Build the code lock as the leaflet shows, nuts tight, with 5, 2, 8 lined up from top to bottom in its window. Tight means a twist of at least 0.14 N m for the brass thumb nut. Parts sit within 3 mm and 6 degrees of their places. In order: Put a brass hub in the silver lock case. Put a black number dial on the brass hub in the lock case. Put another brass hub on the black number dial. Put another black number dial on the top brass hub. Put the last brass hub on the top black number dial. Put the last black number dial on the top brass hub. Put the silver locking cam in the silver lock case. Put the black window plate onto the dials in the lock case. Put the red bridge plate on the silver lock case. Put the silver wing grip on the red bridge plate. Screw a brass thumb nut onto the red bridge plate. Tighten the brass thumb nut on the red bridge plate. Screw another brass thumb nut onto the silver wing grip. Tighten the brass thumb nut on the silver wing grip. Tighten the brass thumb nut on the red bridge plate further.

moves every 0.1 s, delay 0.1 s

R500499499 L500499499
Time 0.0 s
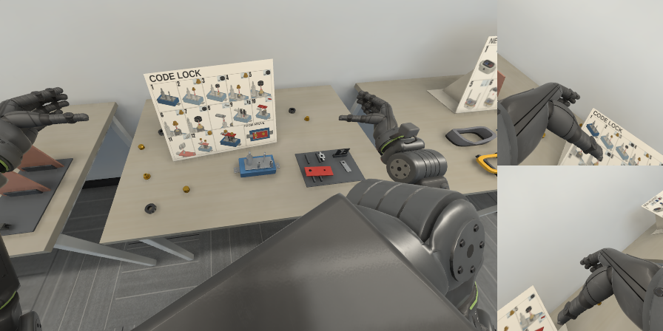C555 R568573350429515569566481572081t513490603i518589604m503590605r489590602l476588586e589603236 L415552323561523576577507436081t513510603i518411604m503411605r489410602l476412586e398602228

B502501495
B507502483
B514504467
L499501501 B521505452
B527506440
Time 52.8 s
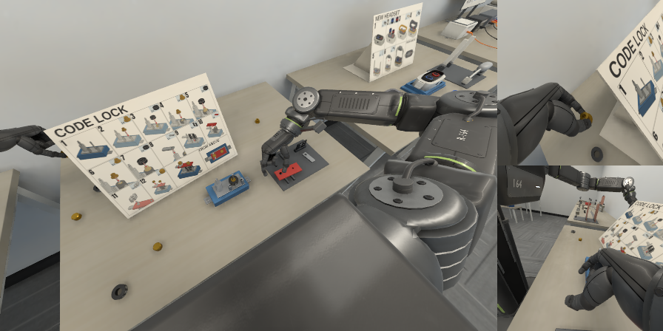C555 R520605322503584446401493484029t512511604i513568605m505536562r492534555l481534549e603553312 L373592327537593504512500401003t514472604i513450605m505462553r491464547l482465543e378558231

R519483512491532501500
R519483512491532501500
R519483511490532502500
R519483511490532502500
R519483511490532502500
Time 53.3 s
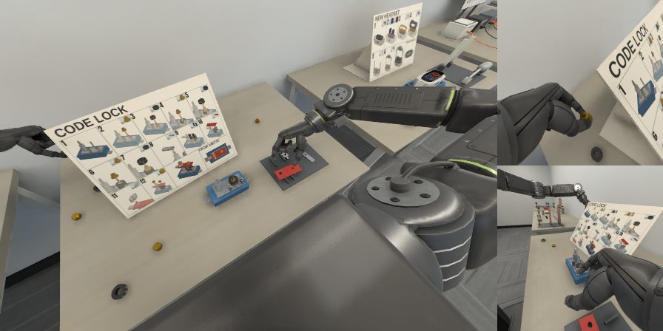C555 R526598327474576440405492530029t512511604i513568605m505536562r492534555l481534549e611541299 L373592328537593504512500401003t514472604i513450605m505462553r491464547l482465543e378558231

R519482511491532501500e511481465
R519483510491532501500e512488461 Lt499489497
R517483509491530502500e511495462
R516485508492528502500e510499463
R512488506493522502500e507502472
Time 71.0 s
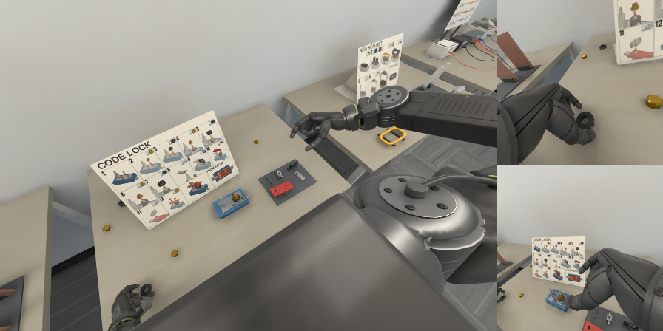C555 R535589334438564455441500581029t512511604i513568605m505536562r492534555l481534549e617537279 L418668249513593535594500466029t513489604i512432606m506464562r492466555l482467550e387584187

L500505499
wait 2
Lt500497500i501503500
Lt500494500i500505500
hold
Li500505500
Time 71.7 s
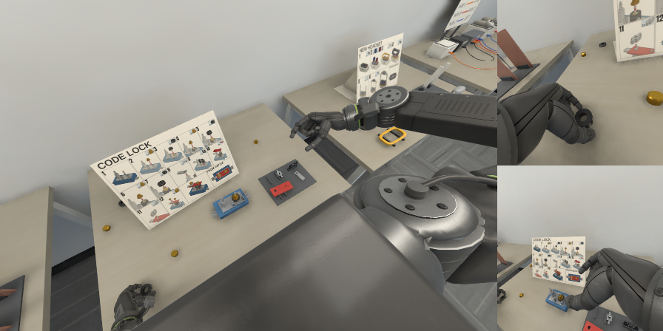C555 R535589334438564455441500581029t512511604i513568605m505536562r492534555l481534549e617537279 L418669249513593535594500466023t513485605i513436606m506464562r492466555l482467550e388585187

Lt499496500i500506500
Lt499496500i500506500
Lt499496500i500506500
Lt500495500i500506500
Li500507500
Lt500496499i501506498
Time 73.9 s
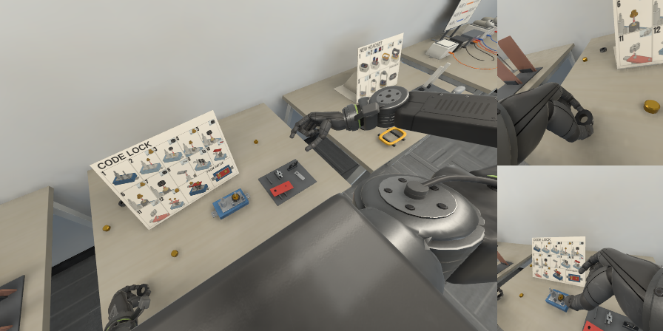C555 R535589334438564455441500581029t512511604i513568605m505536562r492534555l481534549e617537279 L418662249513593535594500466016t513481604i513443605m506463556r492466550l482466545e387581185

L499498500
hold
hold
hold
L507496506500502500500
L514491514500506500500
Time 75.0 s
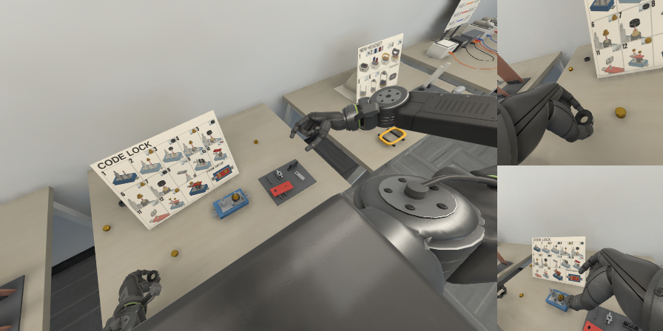C555 R535589334438564455441500581029t512511604i513568605m505536562r492534555l481534549e617537279 L430654262518593532587500451016t513481604i513443605m506463556r492466550l482466545e387588195

L549473554500522500500t500491498i501508498m500500499r500499499l500500499e507524553
L550476555500522499500t500490498i501510498m500500498r500499498e510523558
L551478556500522499500t501489498i502511497l500499498e513520562
L551482557501522499500t501488498i502512497m500500498e516515565
L551485557501522500500r499500499e519511566
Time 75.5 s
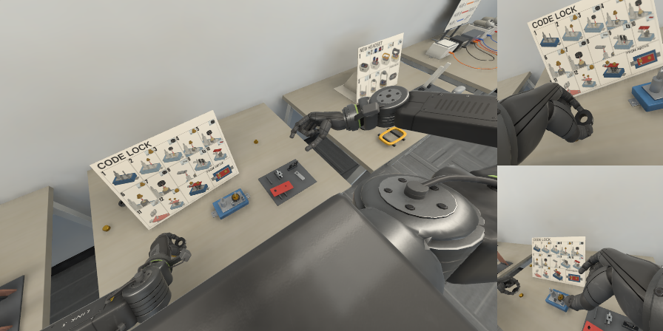C555 R535588334438564455441500581029t512511604i513568605m505536562r492534555l481534549e617537279 L450644285527593525568500427015t513481604i513443605m506463554r492464548l482465543e391597218

L552489558501522500500e522507565
L552492558500523500500t501488497e526503564
L552495558501523499500e528498562
L552498557501522499500e530495559
L550501555501521499500
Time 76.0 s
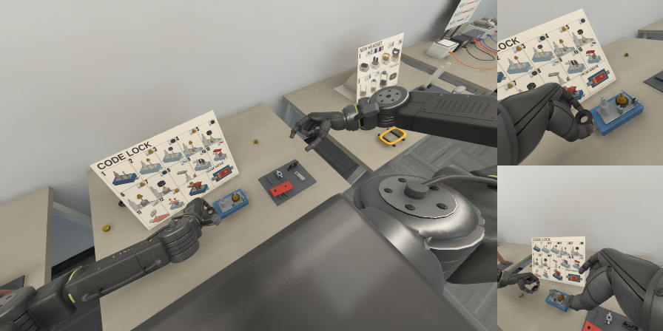C555 R535589334438564455441500581029t512511604i513568605m505536562r492534555l481534549e617537279 L471641308533593516542500409015t513481604i513444605m506463553r491464547l482465543e402598244

L545506550501519499500
L532516536501514499500
L518526521501508499500
L507528508
L501525501e508507499
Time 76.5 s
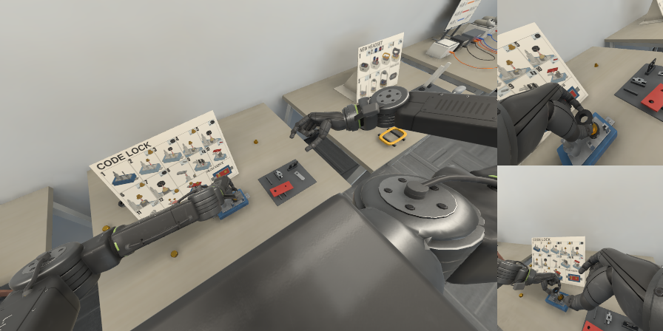C555 R535589334438564454441500581029t512511604i513568605m505536562r492534555l481534549e616537278 L486646324537593508522500402015t513481604i513444605m506463553r491464547l482465543e412599255

L499516499500500500500e504504499
L499508499t502490498i501510497e502501500
L499503499500500500500t501494499i500506499e501501500
Lt501495499i500505499m500500501r500500501l500501501
Lm500500502
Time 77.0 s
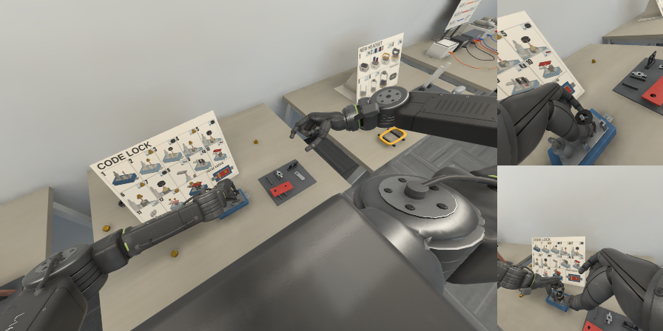C555 R535589334438564454441500581029t512511604i513568605m505536562r492534555l481534549e616537278 L486652325537593508521500402016t514481604i513443605m506463553r491464547l482465543e413600255

Lr500500502l501501502
Lm500500502
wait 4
L500499498
hold
hold
L499499498
hold
hold
hold
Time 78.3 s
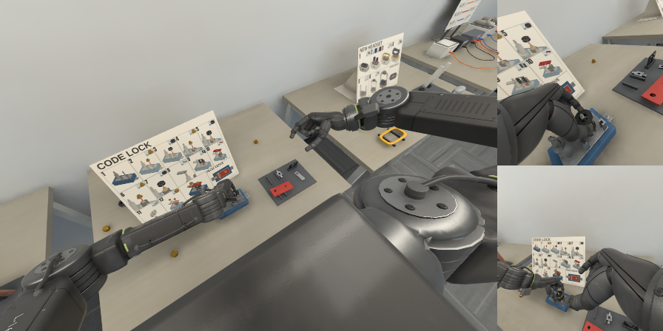C555 R535589334438564455441500581029t512511604i513568605m505536562r492534555l481534549e616537278 L486652324537593508521500402016t514481604i512443606m506463556r491464549l482466545e413600255

L500500498501501501500
L499500497
L499501497501502501500
L499502498501501501500
L500503498
L500503499t499495499r500501500
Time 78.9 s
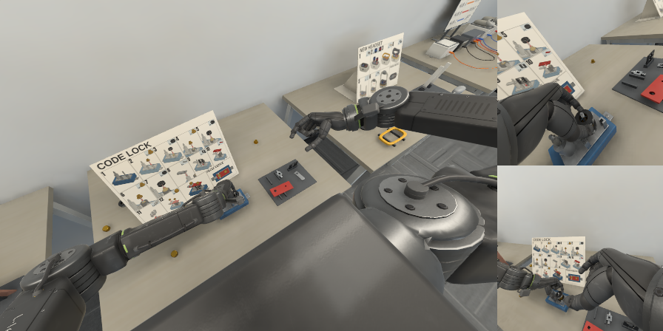C555 R535589334438564455441500581029t512511604i513568605m505536562r492534555l481534549e616537278 L486652324536593509520502402016t514481604i512443606m506463556r491464549l482466545e413600255

L500503499
L500503499
L500503498
hold
hold
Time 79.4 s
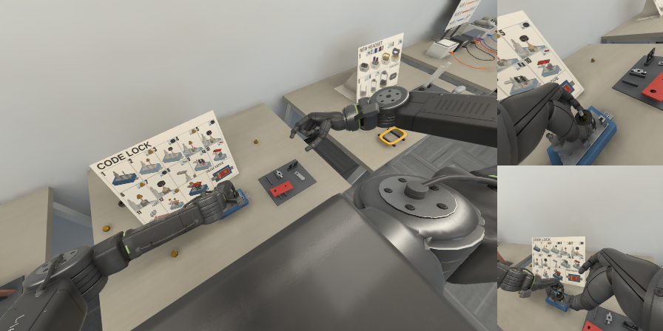C555 R535589334438564455441500581029t512511604i513568605m505536562r492534555l481534549e616537278 L486654324536593509520502402016t513481604i512443606m506463556r491465550l482466545e413601254

hold
hold
L500501499500499500500
L500503500499498499500
L500505500
L500505500499498499500
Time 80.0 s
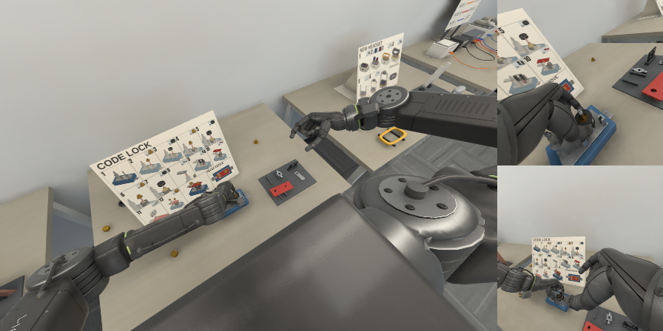C555 R535589334438564455441500581029t512511604i513568605m505536562r492534555l481534549e616537278 L486655324536593509521501402016t513481604i513443606m506463556r491465550l482466545e414601254

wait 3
L500501499
hold
hold
Lt501493499i501507498
Lt501492499i501508498r500499499
Lt501491499i501509498m500500499l500499499
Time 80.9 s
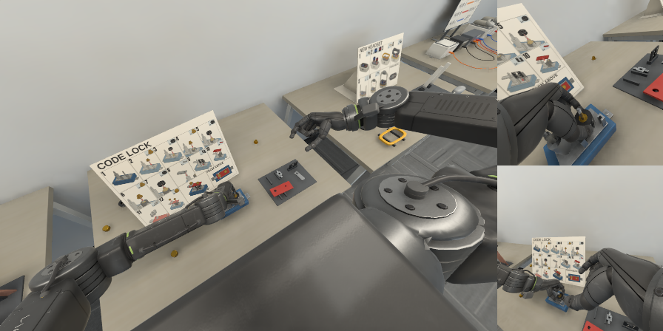C555 R535589334438564455441500581029t512511604i513568605m505536562r492534555l481534549e616537279 L486656325536593509522500403016t513481604i513443605m506463556r491465550l482466545e414602254

Lt501489498i501510498m500500498r500499498
Lt501495499i501505499m500500499r500500499l500500499
Lt500501500i501500500m500500501r500501501l500501501
Li500499500
Lt500502500i500498500
Lt500502500i500498500
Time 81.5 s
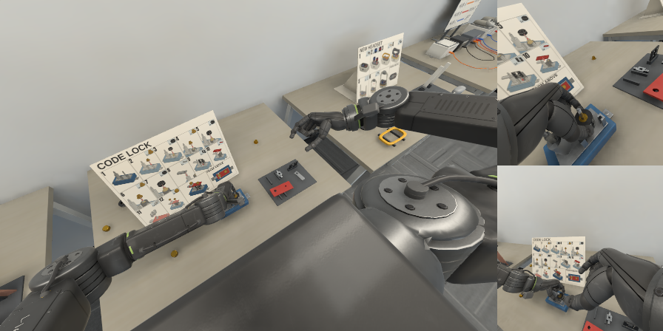C555 R535589334438564454441500581029t512511604i513568605m505536562r492534555l481534549e616537278 L486656324536593509522500403018t513483604i513442605m506463556r491465550l482466545e414602254

Lt500503500i500497500
Lt500504500i500494500m500501503r500500502l501500501
Lt500502500m500501504l500500501
Lm500500505l500500501
Lr500500502l500500501
Lm499500503l500500501
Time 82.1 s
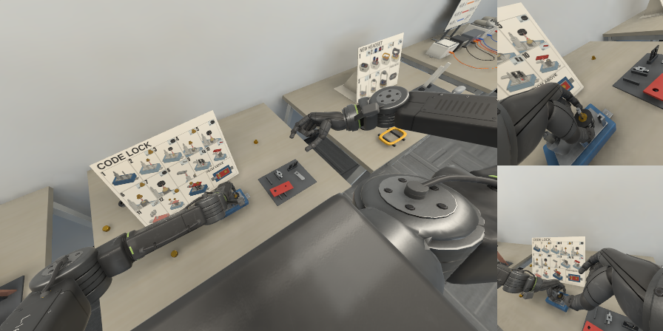C555 R535589334438564455441500581029t512511604i513568605m505536562r492534555l481534549e616537278 L486656324536593509522500403024t513486604i513435605m506463560r491465551l482466546e414602254

Ll500500501
Lr500500502l500500501
Ll500500501
Ll501500501
Lr500500501l501500501
R499501499501500500500t500504500i500497500l501499501 L499497498
R497506505504500497500t500506500i500495500 L499489498r500501501l500500501
R493513512508499493500i500495500e497507517 L499479498
R488524524513497487500t500505500i500495500e494508531 L499465499e491486508
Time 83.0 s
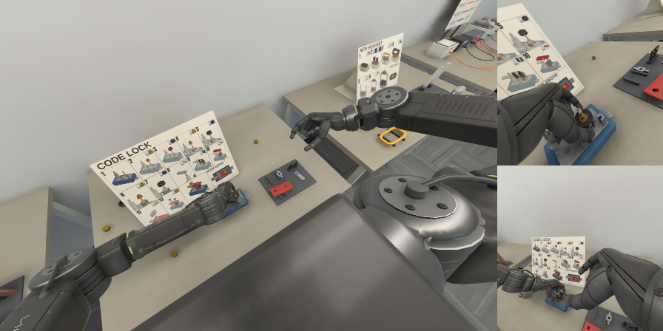C555 R534590335439566456441499581023t512515604i513565605m505536562r492534556l482533550e616537280 L486655324536593509522500403024t513486604i513435605m505464562r492466555l482466549e413601254

R483533534518496482500t500501500i500499500 L495456497500500499500e485481507
R480541542522496478500t501505499i501494499m500500499r500500499l500500499 L481456487501500495500e470481492
R477545545525496476500t500501500i500498500m500500501r500499500l500501500 L464462476502501490500e455482470
R475547545526495475500t500502500i500497500m500500501l500501500 L449470465503501486500e444481449
R474547545527495476500t500506499i500494499m500500499r500500499l500500499 L440475459503501484500
